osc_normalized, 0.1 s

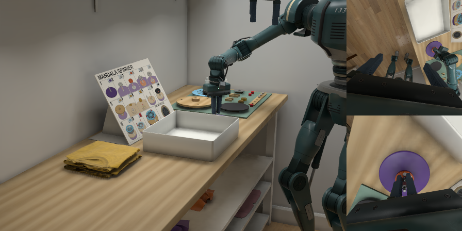R 483 -258 62, 0 0 -100, 99 -12 0, 12. L 507 51 478, 0 0 -100, 0 -100 0, 110. Base. Camera 1766 1499 668, -50 -82 -28, -86 52 0

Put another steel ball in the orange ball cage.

[0.001, 0.001, -0.025, 0.000, 0.000, 0.000, 1.00, 0.000, 0.000, 0.000, 0.000, 0.000, 0.000, -1.00, 0.000, 0.000, 0.000]
